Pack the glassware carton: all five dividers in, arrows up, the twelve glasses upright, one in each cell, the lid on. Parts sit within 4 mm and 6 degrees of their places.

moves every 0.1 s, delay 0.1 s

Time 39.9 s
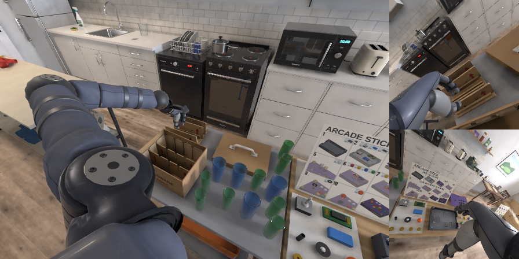C543 R613552242500600500581500559096t515488623i521606624m504606625r487607622l472604602e613538157 L481633405500600500456500410018t515470624i524437626m506437625r490460566l479461559e415551336 E554542

hold
hold
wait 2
L500499500
hold
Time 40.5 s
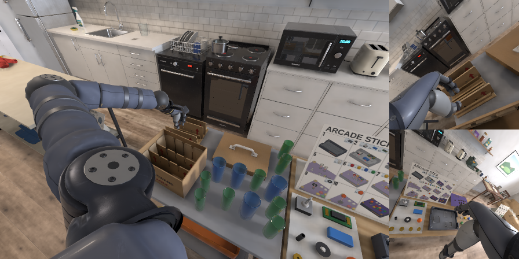C543 R613552242500600500581500559096t515488623i521606624m504606625r487607622l472604602e613538156 L481633404500600500456500410018t515470624i524437626m506437625r490460566l479461559e415551335 E554542

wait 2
L499511499t500501500i500499499m500499500
L500523499
L500530500i500499500
L500529500
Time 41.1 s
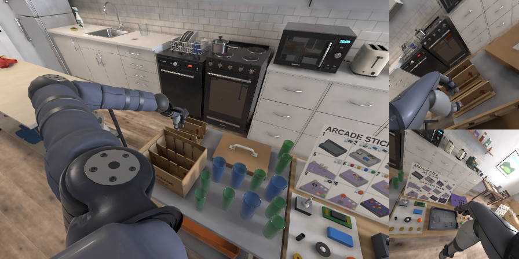C543 R613552242500600500581500559096t515488623i521606624m504606625r487607622l472604602e613538157 L481637404500600500456500410019t515471624i524436625m506436625r490460566l479461559e416552337 E554542

L500519500
L499509500
L500503499
hold
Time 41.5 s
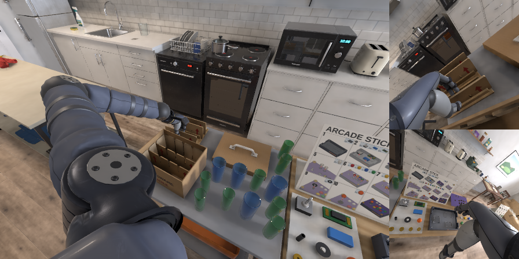C543 R613552242500600500581500559096t515488623i521606624m504606625r487607622l472604602e613538156 L481646404500600500456500410020t515471624i524436625m506436625r490460566l479461559e419553339 E554542

hold
hold
hold
Lt500496500i500505500m500504500
Lt500495500
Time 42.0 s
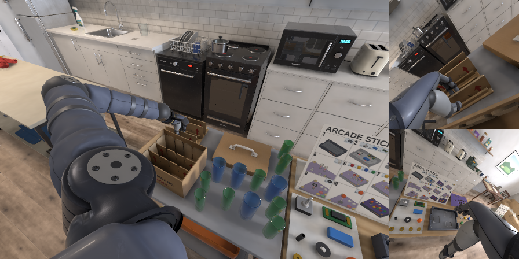C543 R613552242500600500581500559096t515488623i521606624m504606625r487607622l472604602e613538156 L481646404500600500456500410020t515471624i524436625m506436625r490460566l479461559e419554339 E554542

Li500506500m500504500
Lt500496500i500506500m500505500
Lt500496500i500506500
Lt500496500i500506500m500505500
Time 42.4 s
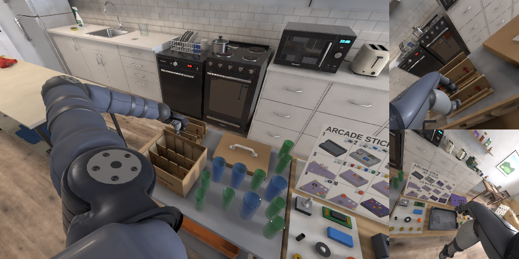C543 R613552242500600500581500559096t515488623i521606624m504606625r487607622l472604602e613538156 L481646404500600500456500410007t515465624i524443626m506442625r490460566l479461559e419554340 E554542

Lt500496500i499505500m500505500
Li499502499m500505500
Lt501497499i499503498m500500499
Lt501493497i499505498m500501498r500500498l500500498
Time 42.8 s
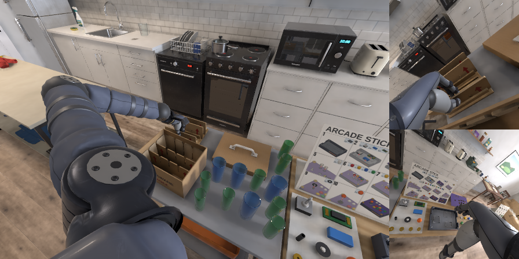C543 R613552242500600500581500559096t515488623i521606624m504606625r487607622l472604602e613538156 L481646404500600500456500410001t515463625i524447626m506447626r490460566l479461559e419553340 E554542

L500498500t501492497m500502498r500500497
L500487500l500500497
L500474500r500500497
L500461500r500500497l500500498
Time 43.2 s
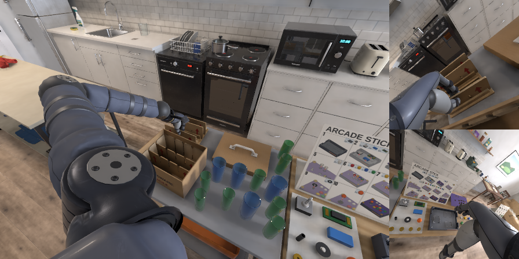C543 R613552242500600500581500559096t515488623i521606624m504606625r487607622l472604602e613538156 L481643404500600500456500410000t515462624i524447626m507446625r490460563l479460557e418553339 E554542

L500451499r500500497l500499498e484495485
L500446499
L500447498500502500500r500499497l500499498
L497455494500508500500
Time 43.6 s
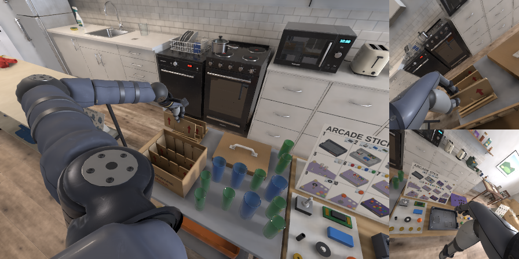C543 R613551242500600500581500559096t515488623i521606624m504606625r487607622l472604602e613538157 L481621404500600500455500410000t515462624i524448626m507446625r490460560l479460555e412550333 E554542

L494466489499514500500
L492478486499517500500r499499499l500500499
L492488485500518499500
L492494485500519499500
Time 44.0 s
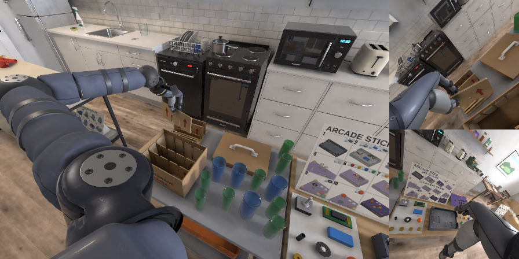C543 R613551242500600500581500559096t515488623i521606624m504606625r487607622l472604602e613538157 L478608399500600500438500422000t515462624i524448626m507446625r490459558l478459553e407547327 E554542

L492498485500519500500
L492499486500519500500
L492500485499519500500e493508491
L492500485499519500500
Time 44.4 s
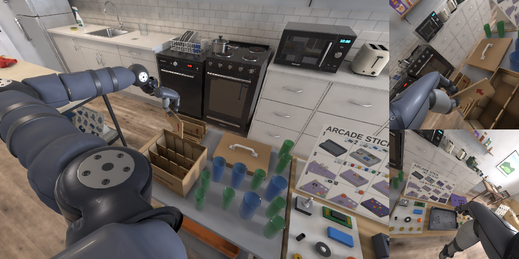C543 R613551242500600500581500559096t515488623i521606624m504606625r487607622l472604602e613538157 L475607393500600500419500442000t515462624i524448626m507446625r490458558l478459553e403547322 E554542

L492500485500519500500
L492500485500518500500
L492500485500518500500
L492500485500519500500
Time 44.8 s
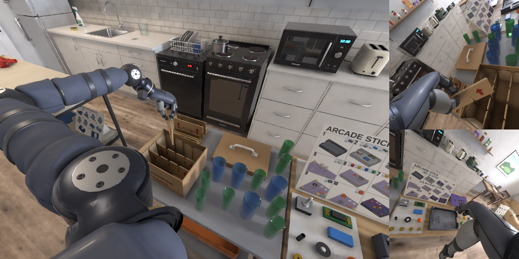C543 R613551242500600500581500559096t515488623i521606624m504606625r487607622l472604602e613538156 L472607386500600500406500466000t515462624i524448626m507446625r490458558l478459553e401551318 E554542

L492500485500519500500
L492500485499519500500
L492500485499518500500
L492500485500518500500
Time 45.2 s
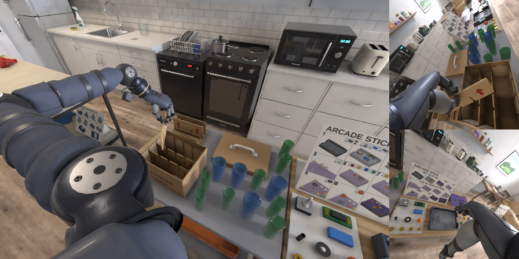C543 R613551242500600500581500559096t515488623i521606624m504606625r487607622l472604602e613538156 L468607379501600500400501498000t515462624i524448626m507446625r490458558l478459553e400553317 E554542

L492500485500518500500
L492500486500518500500
L493503487500516501500
L495509490499512501500
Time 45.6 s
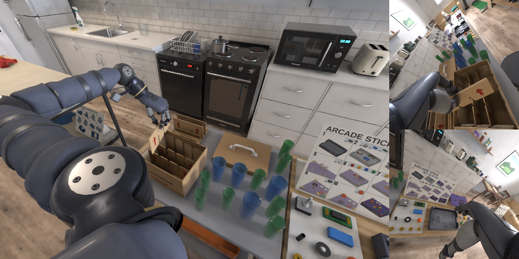C543 R613551242500600500581500559096t515488623i521606624m504606625r487607622l472604602e613538157 L465607373501600501402500521000t515462624i524448626m507446625r490458558l478459553e399554316 E554542

L497514494499508500500
L499511497
L499506499
hold
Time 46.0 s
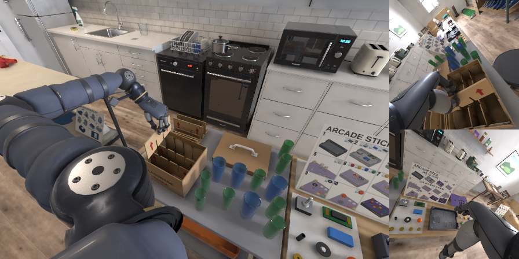C543 R613551242500600500581500559096t515488623i521606624m504606625r487607622l472604602e613538156 L464612371500600500405500531000t515462624i524448626m507446625r490458558l478459553e400554317 E554542

L500501500
hold
hold
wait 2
L500503501498496497500
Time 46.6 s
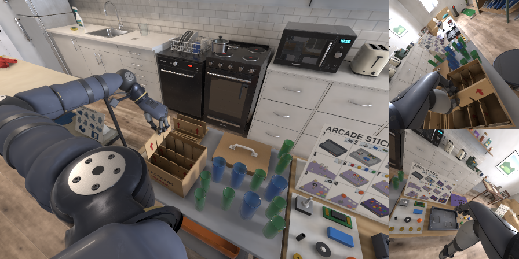C543 R613551242500600500581500559096t515488623i521606624m504606625r487607622l472604602e613538156 L464612371500600500405500530000t515462624i524448626m507446625r490458558l478459553e400554317 E554542

L500508501495493494500
L500510501
L500511500499501498500
L501510500500506500500
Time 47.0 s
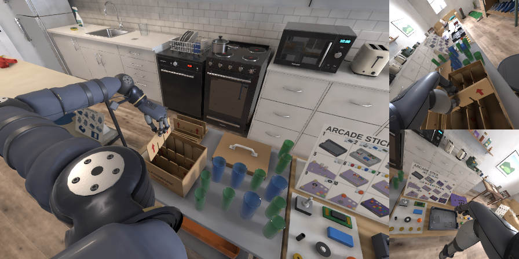C543 R613551242500600500581500559096t515488623i521606624m504606625r487607622l472604602e613538157 L464615371506600495403507524000t515462624i524448626m507446625r490458558l478459553e400555317 E554542

L501509500500510500500
L501508500500512500500
L500507500500511500500e507506510
L500505500500508500500e504504506
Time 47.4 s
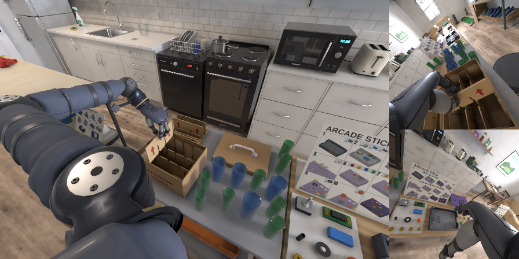C543 R613551242500600500581500559096t515488623i521606624m504606625r487607622l472604602e613538157 L464619371506600495407507537000t515462624i524448626m507446625r490458558l478459553e402556320 E554542

L500503500500505500500
L499502499
hold
hold
